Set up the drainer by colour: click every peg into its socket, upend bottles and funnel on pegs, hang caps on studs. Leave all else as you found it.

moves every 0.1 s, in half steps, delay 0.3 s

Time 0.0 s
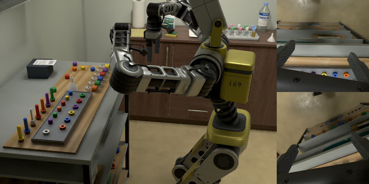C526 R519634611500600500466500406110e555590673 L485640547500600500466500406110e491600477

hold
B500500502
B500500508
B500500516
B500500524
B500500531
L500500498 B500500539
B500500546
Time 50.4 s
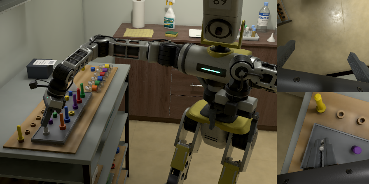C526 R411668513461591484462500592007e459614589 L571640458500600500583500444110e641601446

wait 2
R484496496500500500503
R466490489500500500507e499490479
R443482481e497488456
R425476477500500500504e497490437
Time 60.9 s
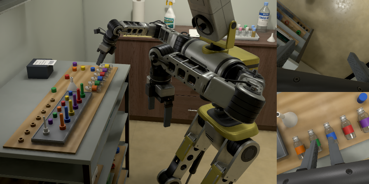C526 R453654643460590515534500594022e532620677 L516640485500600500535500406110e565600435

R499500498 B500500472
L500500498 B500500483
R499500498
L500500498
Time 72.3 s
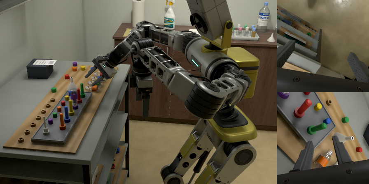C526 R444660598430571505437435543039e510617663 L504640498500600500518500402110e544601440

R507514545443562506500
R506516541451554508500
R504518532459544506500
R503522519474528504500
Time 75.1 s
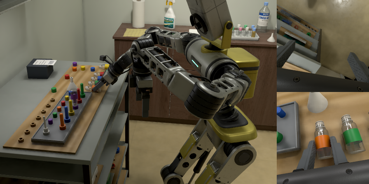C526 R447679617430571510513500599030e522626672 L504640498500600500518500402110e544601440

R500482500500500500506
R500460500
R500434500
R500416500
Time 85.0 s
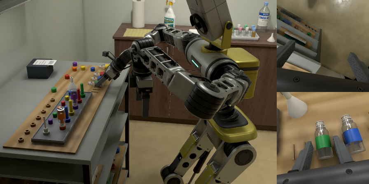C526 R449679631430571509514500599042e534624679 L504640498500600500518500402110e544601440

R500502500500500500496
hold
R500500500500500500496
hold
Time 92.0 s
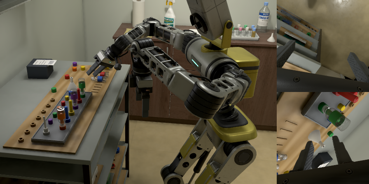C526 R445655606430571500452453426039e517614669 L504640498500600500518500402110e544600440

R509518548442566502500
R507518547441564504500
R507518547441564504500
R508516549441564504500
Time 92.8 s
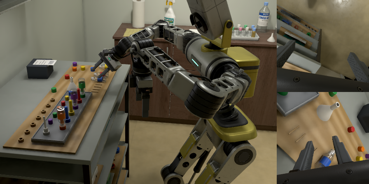C526 R448663628430571505441438552039e533619679 L504640498500600500518500402110e544600440

R507516547443564506503
R506516543449556506500
R505514536457546506500
R504510526470534505500
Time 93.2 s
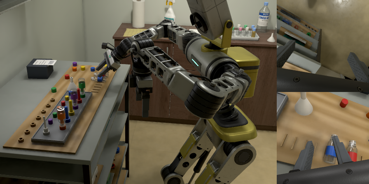C526 R449666638430571508479469593039e541619682 L504640498500600500518500402110e544600440

R504506516481522503500
R502502507489512501500
hold
hold
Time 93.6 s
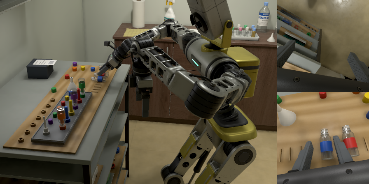C526 R450669645430571509510497599042e545619683 L504640498500600500518500402110e544600440

hold
hold
R500512500
R500524500
R500532500
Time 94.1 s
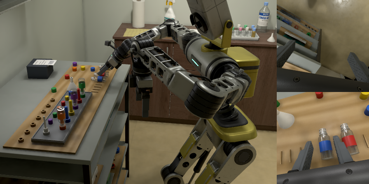C526 R451669645430571510514500599042e546619683 L504640498500600500518500402110e544600440

R500532500
R500528502
R500522502
hold
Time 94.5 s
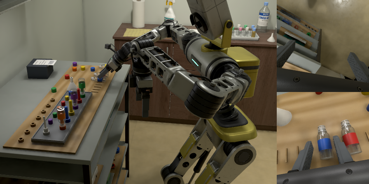C526 R451673645430571510514500599042e545619683 L504640498500600500518500402110e544600440

hold
hold
hold
R500500500500498500496
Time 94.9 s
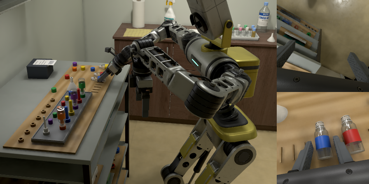C526 R451678646430571510514500599042e544620683 L504640498500600500518500402110e544600440

hold
R502500500500500500496
hold
R500500500500500500496
hold
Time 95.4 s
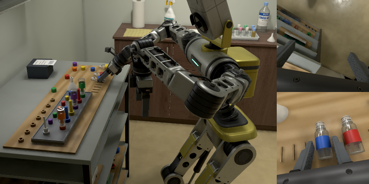C526 R451678646430571509513500599038e545620683 L504640498500600500518500402110e544600440

R500500500500500500496
hold
R500498500500500500496
R500482500
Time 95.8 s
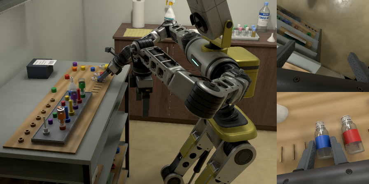C526 R451678646430571509513500599030e545620683 L504640498500600500518500402110e544600440

R500460500
R500434500
R499414498
R498406493504498499500
R495406486509492498500
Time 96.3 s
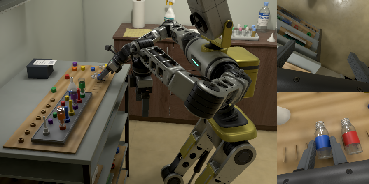C526 R451674646430571509513500599029e546619683 L504640498500600500518500402110e544600440

R491418461524476496500
R486434434538458495500
R481458413549446494500e426492473 Le500500502
R479478404555438493500e420486465
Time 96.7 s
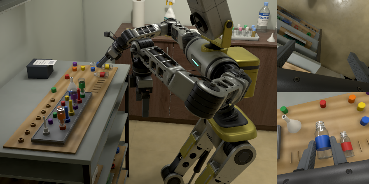C526 R450655644430571510510497599029e546618683 L504640498500600500518500402110e544600440

R479486402559436494500e420482459
R480490400559436494500
R480488400559436496500
R480488400557436496500
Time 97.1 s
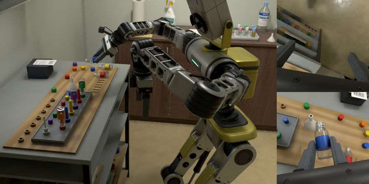C526 R447644627430571507473464589029e531616678 L504640498500600500518500402110e544600440

R480488400559436494500
R480488400559434496500
R480488400559434496500
R480488400558436498500
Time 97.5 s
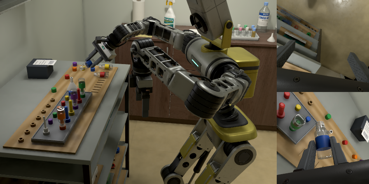C526 R443642605430571505438435544029e514612666 L504640498500600500518500402110e544600440

R480488400558436498500e457462417
R480488400558436498500
R482486401558434498500
R482486401558434500500
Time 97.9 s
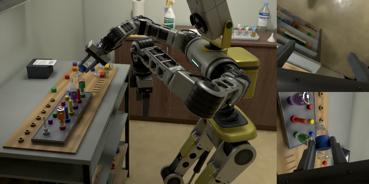C526 R438639584430571503430432480029e501607650 L504640498500600500518500402110e544600440

R480488400560434501500
R479490402560436501500
R480496406555440502500
R484508418549446502500
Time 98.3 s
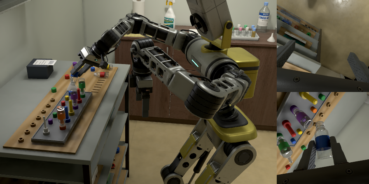C526 R434637562430571500453454425029e494599631 L504640498500600500518500402110e544600440

R490532440535460501500
R494550466520476501500
R495548486508488500500
R499534496
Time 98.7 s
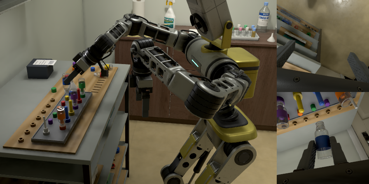C526 R430636544430571499488487402029e492596611 L504640498500600500518500402110e544600440

R500518500500500500500
hold
hold
hold
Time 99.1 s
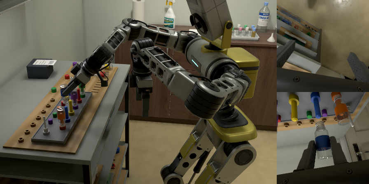C526 R429646537430572497504500400029e491600607 L504640498500600500518500402110e544600440

R500512500
R500526500
R500538500
R500542500
R500548500
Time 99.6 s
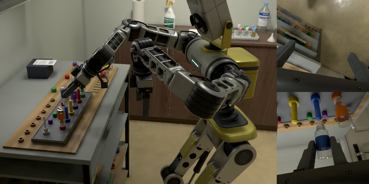C526 R429647537430572497504500400029e491601607 L504640498500600500518500402110e544600440

R500552500
R500544500
R502530500
R502514500
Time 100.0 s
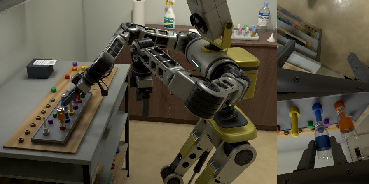C526 R429656537430572497504500400029e490605606 L504640498500600500518500402110e544600440

hold
hold
R500502500500500498510
hold
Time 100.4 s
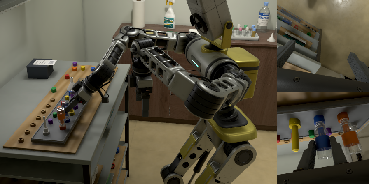C526 R429663537430571497504500400029e490608606 L504640498500600500518500402110e544600440

hold
hold
hold
hold
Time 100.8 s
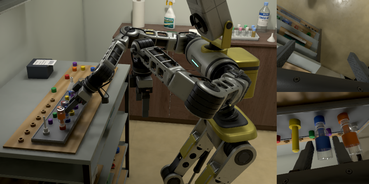C526 R429663537430572497504500400039e490609606 L504640498500600500518500402110e544600440

hold
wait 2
R510482500
R522462501
R536438503
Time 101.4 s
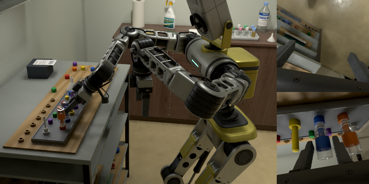C526 R429663537430572497504500400039e490609606 L504640498500600500518500402110e544600440

R546426507496504499500
R547434528485516500500
R540454555473530499500
R525482582459546498500
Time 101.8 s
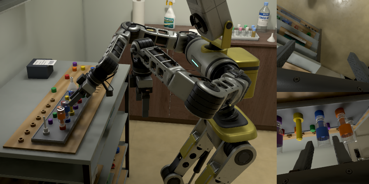C526 R435653538430572497504500400039e491604608 L504640498500600500518500402110e544600440

R516506601447558499500
R511520610442564500500
R511522612442564500500
R510522610444562500500
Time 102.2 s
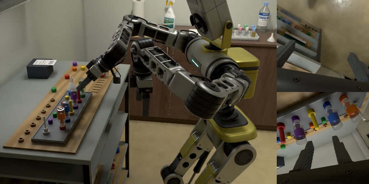C526 R442645551430571498478477405039e492599620 L504640498500600500518501402110e544600440

R510522610444562500500
R510522610442564500500
R510520610442564500500e560530591
R512520608444562502500e567526585
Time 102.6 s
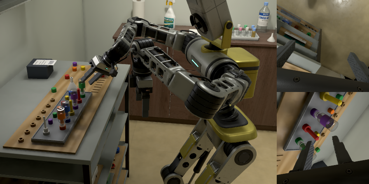C526 R444649572430571500445446436039e497607643 L504640498500600500518501402110e544601440

R512520608444562502500
R510522610444564502500
R510520610443564504500
R510520610443562504500
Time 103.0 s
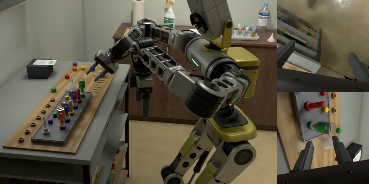C526 R446654596430571503429430495039e510614662 L504640498500600500518500402110e544600440

R512520608443562504503
R510520608443562506500
R510520610445562507500
R510520610445562507500
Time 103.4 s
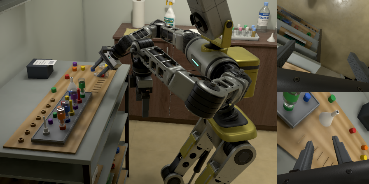C526 R449659623430571506446442561041e528618676 L504640498500600500518501402110e544600440

R511520606445562507500
R510520593451554506500e557500512
R508520574462542505500e541504508
R505524545477526502500e521502505
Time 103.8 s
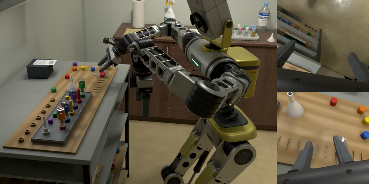C526 R451663646430571508486475596042e546618683 L504640498500600500518501402110e544600440

R501524519489512501500e505500503
R501516504e500500502
Re500500502
R500500500
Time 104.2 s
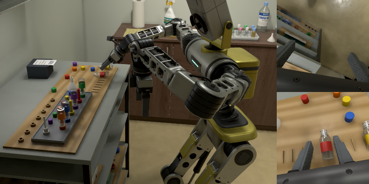C526 R453668660430571510513499599042e556618685 L504640498500600500518500402110e544601440

hold
R500502500
R500512500
R500524500
R500532500500498500500
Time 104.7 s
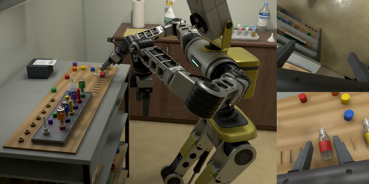C526 R453669660430571510514500599042e556618685 L504640498500600500518500402110e544600440

R500534500
R500528500
R500520500
R500510500
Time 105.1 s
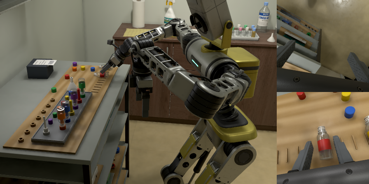C526 R453673660430571510513500599042e555618685 L504640498500600500518500402110e544600440

hold
hold
hold
R500500500500500500496
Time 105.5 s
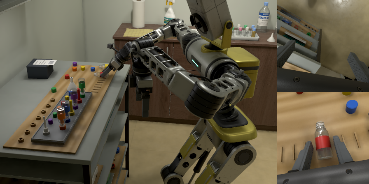C526 R452678660430571509513500599042e554619685 L504640498500600500518500402110e544600440

hold
R500500500500500500496
hold
R500500500500500500496
hold
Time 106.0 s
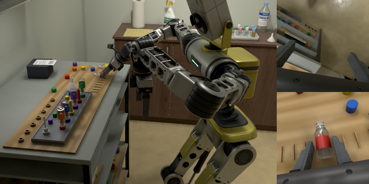C526 R453678660430571509513500599038e554619685 L504640498500600500518500402110e544600440

R500500500500500500496
hold
hold
hold
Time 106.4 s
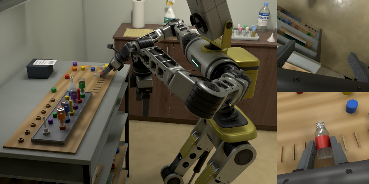C526 R453678660430571509513500599031e554619685 L504640498500600500518500402110e544600440

R500488500500500500496
R500470500
R498450493506494500500
R495432480517484498500
R491432461530468495500
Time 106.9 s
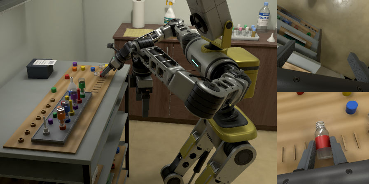C526 R452676660430571509513500599029e554618685 L504640498500600500518500402110e544600440

R487446439545450493500
R483460428555440493500
R482466425559436494500
R484466426559436494500
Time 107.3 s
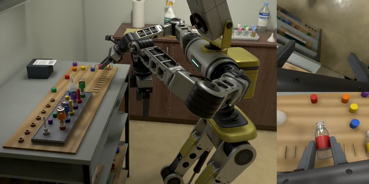C526 R452665656430571509500488599029e554618685 L504640498500600500518500402110e544600440

R484464424559434494500
R482466423559434494500e437492478 Le500500500
R482466423559436496500
R482464425559436496500
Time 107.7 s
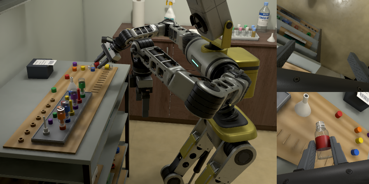C526 R448655638430571506452446570029e542619682 L504640498500600500518500402110e544600440

R484466426559436496500
R484466426559434496500
R484466424560434499500
R482466423560436499500e443470455
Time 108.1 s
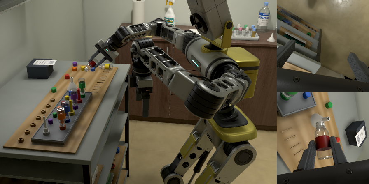C526 R444648621430571504430430511029e529617677 L504640498500600500518500402110e544600440

R482466425560436499500
R484466426558434498500
R484466426558434500500
R484468426558436500500
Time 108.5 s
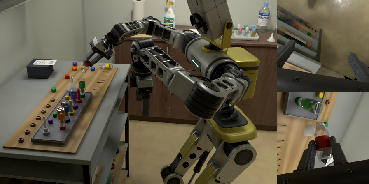C526 R440641605430571502439440448029e516612668 L504640498500600500518500402110e544600440

R486472426557438502500
R487486435551444502500
R488508450541456502500
R492536467527470501500
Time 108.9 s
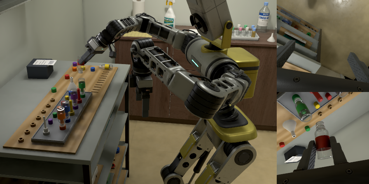C526 R437634589430572499474473407029e506605656 L504640498500600500518500402110e544600440

R496560483515484500500
R500562494
R500546498500498500500
R500526502
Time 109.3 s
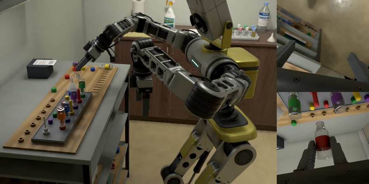C526 R435637579430571497503499400029e501603648 L504640498500600500518500402110e544600440

R500512502500500500500
hold
hold
hold
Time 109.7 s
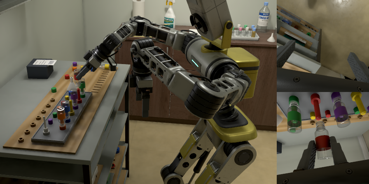C526 R435646579430572497505500400029e500607648 L504640498500600500518500402110e544600440

R500510500e500498500
R500520500
R500524500
R500528502
R500536502
